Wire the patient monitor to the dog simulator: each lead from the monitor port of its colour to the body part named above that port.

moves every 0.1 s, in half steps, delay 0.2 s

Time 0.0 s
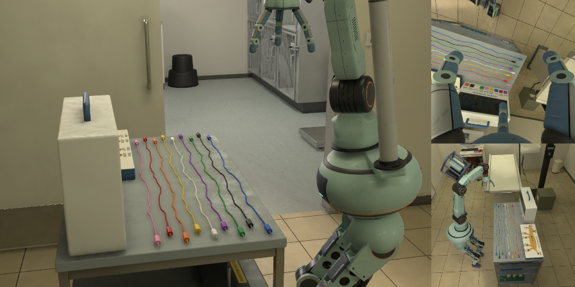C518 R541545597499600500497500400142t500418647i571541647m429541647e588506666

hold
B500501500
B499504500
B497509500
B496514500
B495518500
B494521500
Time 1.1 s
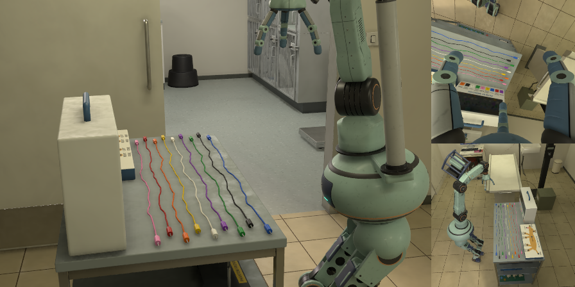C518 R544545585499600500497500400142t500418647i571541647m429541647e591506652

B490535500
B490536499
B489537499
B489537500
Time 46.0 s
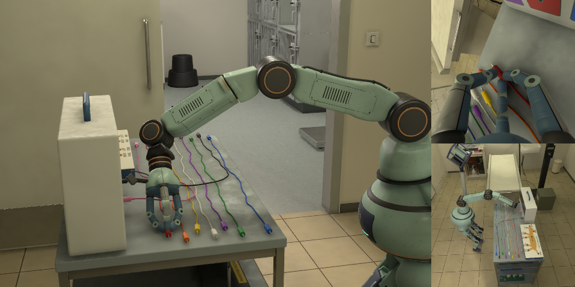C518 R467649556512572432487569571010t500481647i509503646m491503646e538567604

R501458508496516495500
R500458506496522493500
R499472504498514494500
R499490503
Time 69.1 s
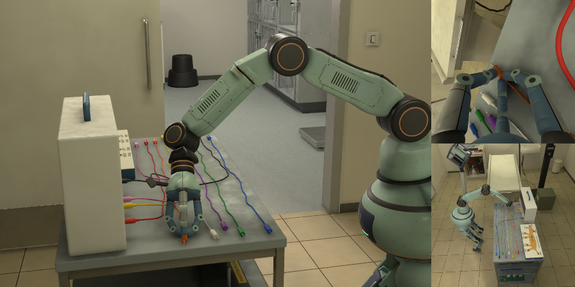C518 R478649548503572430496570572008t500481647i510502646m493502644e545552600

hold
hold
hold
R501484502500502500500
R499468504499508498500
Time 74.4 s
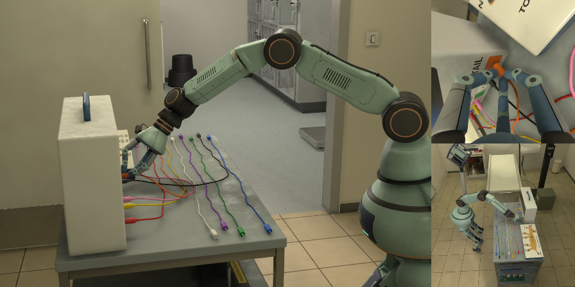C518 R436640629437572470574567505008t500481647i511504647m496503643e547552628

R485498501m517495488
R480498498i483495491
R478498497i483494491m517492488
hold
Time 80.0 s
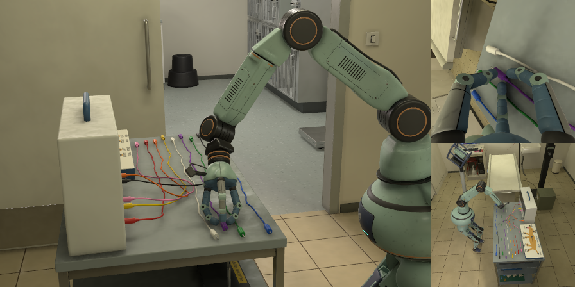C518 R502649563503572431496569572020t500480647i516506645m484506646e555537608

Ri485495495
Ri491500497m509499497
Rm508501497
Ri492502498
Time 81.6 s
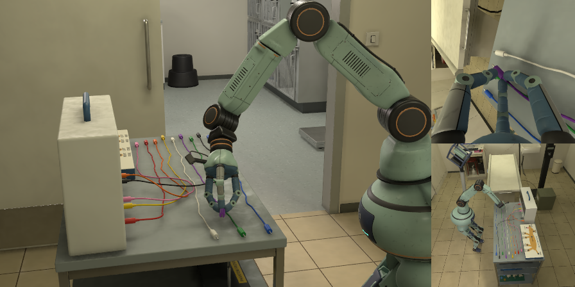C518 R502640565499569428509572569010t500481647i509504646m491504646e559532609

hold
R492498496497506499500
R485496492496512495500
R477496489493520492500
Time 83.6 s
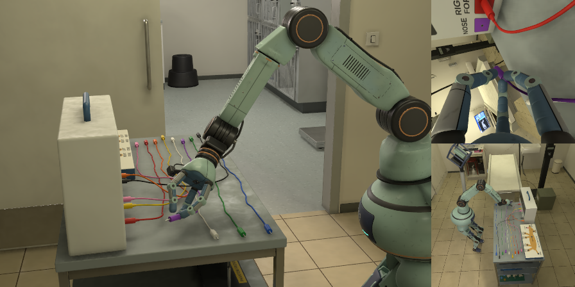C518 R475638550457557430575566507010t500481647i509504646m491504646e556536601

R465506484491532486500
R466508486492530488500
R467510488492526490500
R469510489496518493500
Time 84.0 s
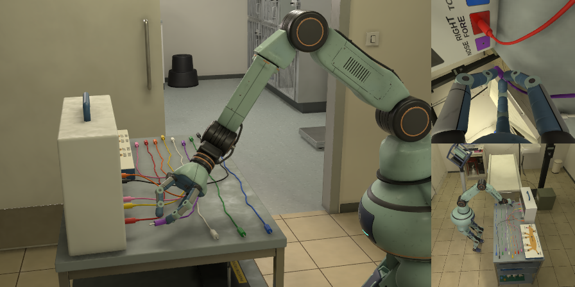C518 R467639546447556437580557483010t500481647i509504646m491504646e555538597

R472510490497510497500
R484506495
R494502500
hold
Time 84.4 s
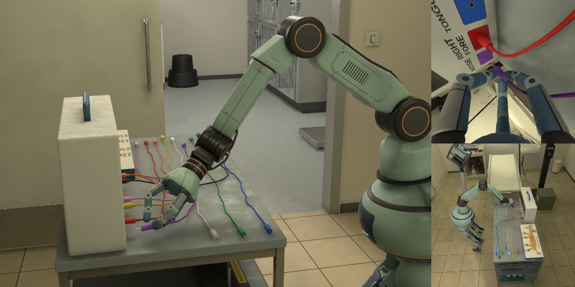C518 R460641544443557441581552472010t500481647i509504646m491505646e552541595

R500500500
hold
hold
R495500497499504503500
R489500497496508506500
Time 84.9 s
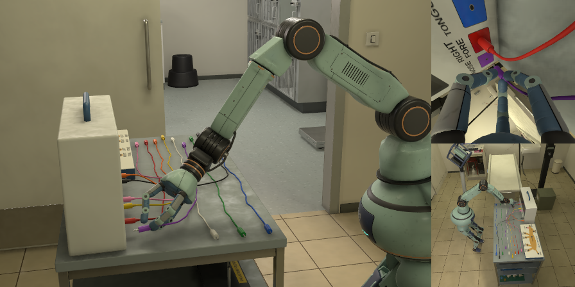C518 R460641544442557441580552472010t500481647i509504646m491505646e552541595

R486500496496510506500
R486500496496512506500
R487500498
R489500499
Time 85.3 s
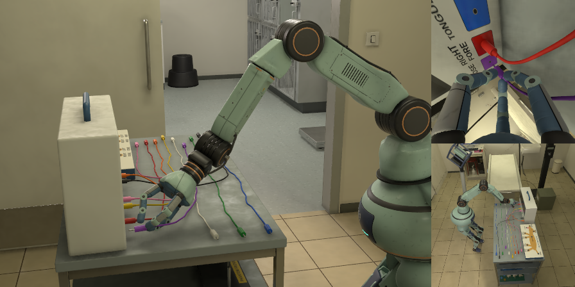C518 R457641543436552443576555465010t500481647i509504646m491505646e552543593

R487498498
R487500498
R487500498
R485498499
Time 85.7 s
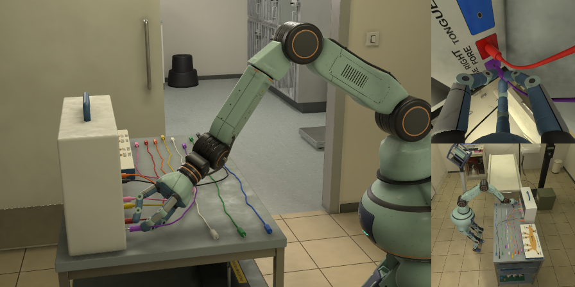C518 R455641543436552444576555464011t500481647i509506646m491506646e551544593

R482498497
R482500497
R480498496
R480498496
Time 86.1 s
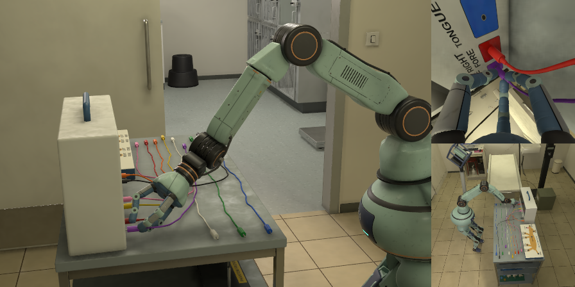C518 R453640543436552444576555464013t500481647i509509647m491509646e550545593

R482498497
R484500497
R489498499
R491498499
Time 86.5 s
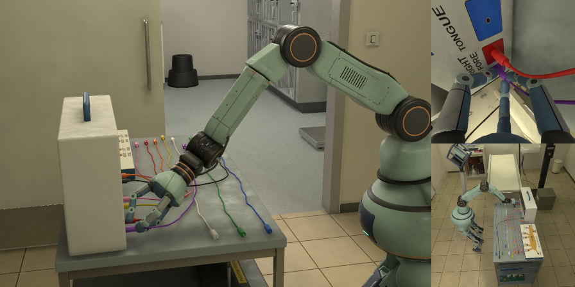C518 R451640543436552444576554464014t500481647i509510647m491510646e550546593

R499502498
R508504498
hold
R504500499i492498497m507497497
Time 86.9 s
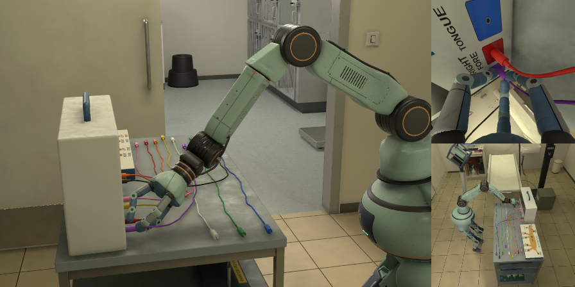C518 R452640543436552444576555464012t500481647i509507647m491507646e550545593

R502500499m507499497
Ri492500497m508499497
Rm509498496
hold
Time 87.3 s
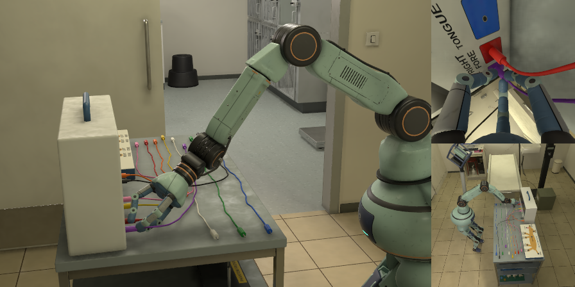C518 R452641543435552444575555464011t500481647i509506647m491506646e550545593

hold
R514492510501498502500i509505500m490505501
R529484518501494504500i511506499m488506500
R540480525506484506500i512506500m487507501
R540480527509474510500i505502500m495502501
R542484526510468511500i500500501m500500501
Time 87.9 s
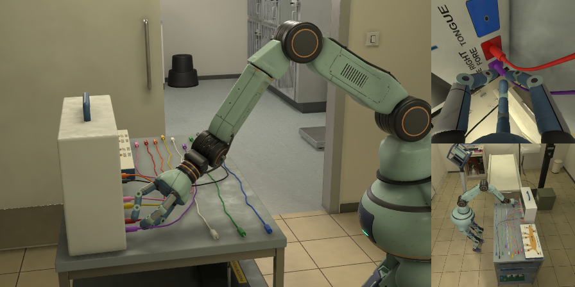C518 R457638545436551442575557467021t500481647i515509646m484509646e553541596

R545488523513466513500
R547488520513466513500i498499500m502499500
R546490519513466513500
R545492517511466513500
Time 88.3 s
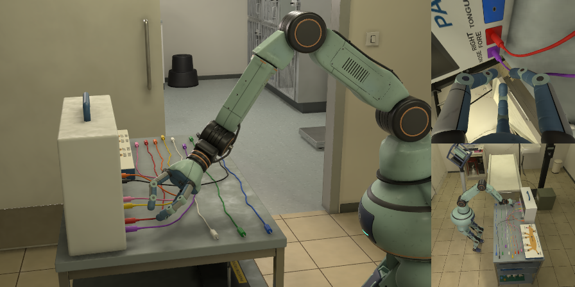C518 R467635550446551433575566490025t500480647i518511647m482510647e556536601

R545494517511466513500
R545494517513466513500
R543494515513466513500
R543496515513468513500
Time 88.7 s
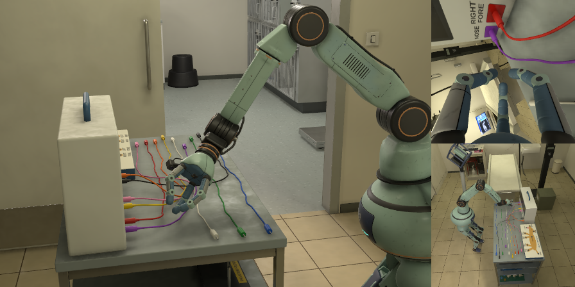C518 R477633554459553426567573515023t500480647i517510646m483510647e558533605

R543496515513468513500
R545496517511466513500
R545498515511466513500
R545498515513466513500
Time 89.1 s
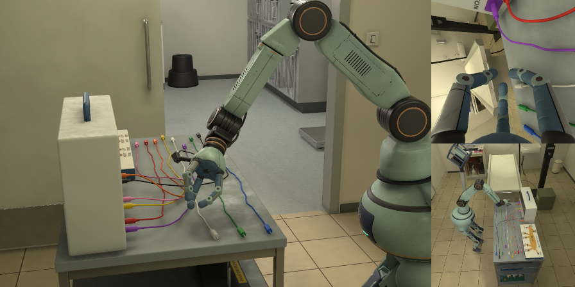C518 R487632557472557423552577537023t500480647i517510646m483510647e561530608

R545500515513466513500
R545500515513466513500
R545502517513468513500
R547504516513466513500
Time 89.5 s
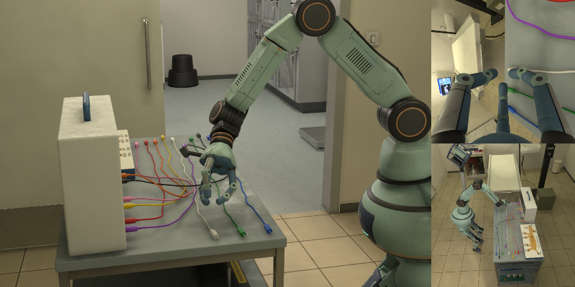C518 R499632561487563423530576557023t500480647i517510646m483510647e564528609

R548510512513466513500
R540524506513468513500
R530536501510470511500
R518540496507480508500
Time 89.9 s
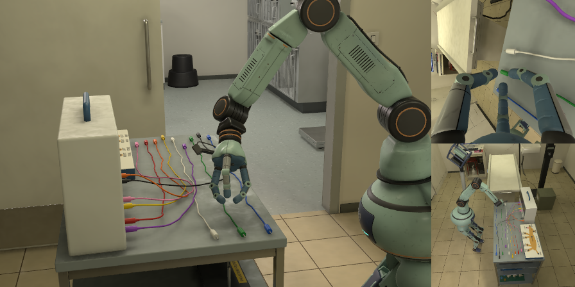C518 R508634564497568427509573568023t500480647i517510646m483510647e566526609

R507534496505490503500
R501520497
R499508498
hold
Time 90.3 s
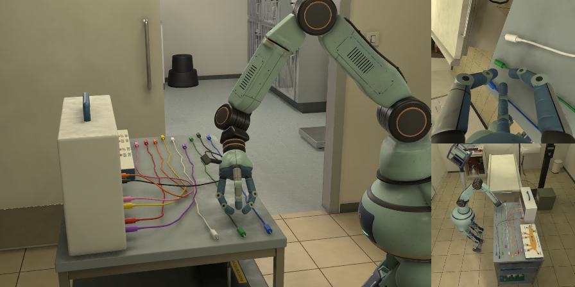C518 R512642563503572431497570572023t500480647i517510646m483510647e562529608

R500500500
hold
hold
R499508484500494500500
R500516466500488500500
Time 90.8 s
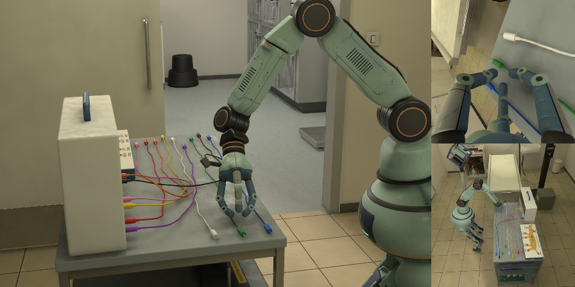C518 R512643563503572431497569572023t500480647i517510646m483510647e562529608

R500522460500486500500
R500524466498488501500
R499524477
R500522487500498500500
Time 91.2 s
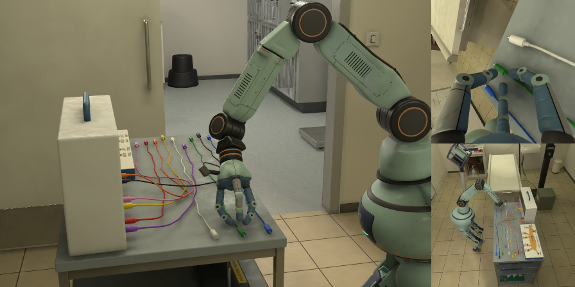C518 R512648555510572431490570571023t500480647i517510646m483510647e558533604

R500512494
hold
R501506497i502504502m499504501
Ri502505503m498505502
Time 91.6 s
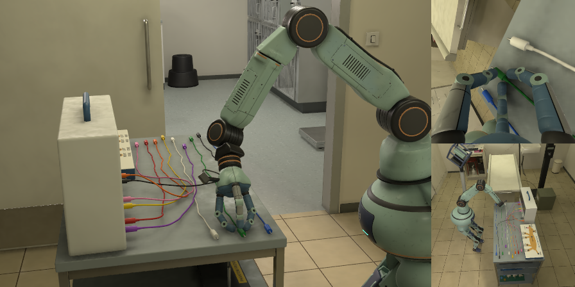C518 R512649554510572431489570571019t500480647i515506645m484506645e557535603

Ri489496499m510497500
R501506497500500500500i484494495m517494495
hold
Ri491499497m509500497
Rm507502498
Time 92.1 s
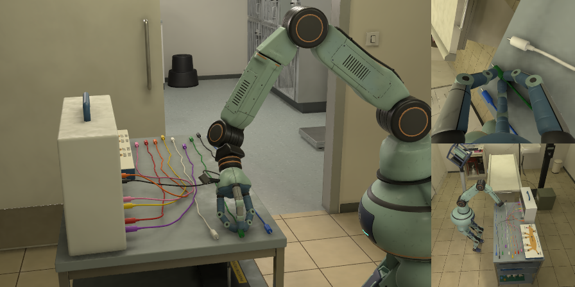C518 R512650554510572431489570571009t500480647i509502645m491502645e556535603

hold
hold
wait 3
R501484502500504500500
R500468506499508498500
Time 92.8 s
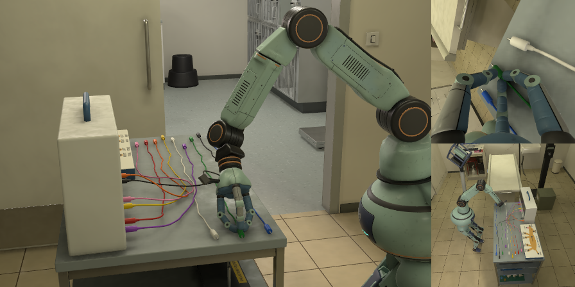C518 R512650554510572431489570571009t500481647i509502645m491502646e556535603

R499456509497516497500
R501458508496522495500
R499472504
R500492500499504498500
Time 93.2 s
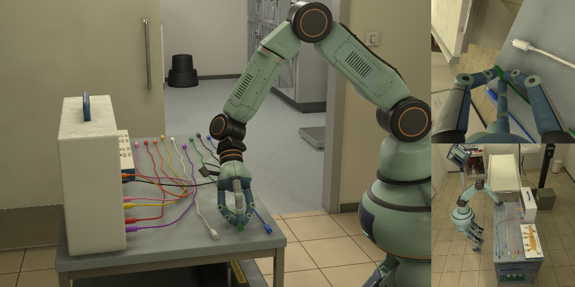C518 R511643555505571429497571571010t500481647i508504646m490504646e562529605

hold
R500500500
R501496502
R501480502499506498500
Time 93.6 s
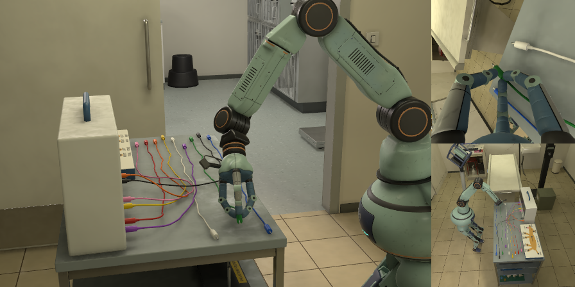C518 R511640555503570429501571570010t500481647i508504646m490504646e563528605

R497462505497514497500
R493440511496522495500
R483428520496528493500
R468432530496532493500
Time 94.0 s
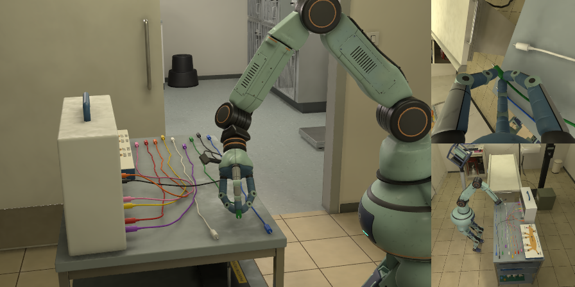C518 R511632557498569428510572568010t500481647i508504646m490504646e568523606

R454442538495534491500
R443458544495534491500
R437470546496534493500
R436478548496536493500
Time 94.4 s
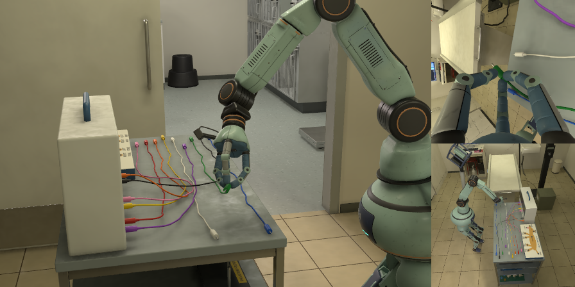C518 R503620563485567427528573562010t500481647i508504646m490504646e575519609

R436484548496536493500
R436492548496534493500
R436500548493534492500
R435506547493536492500
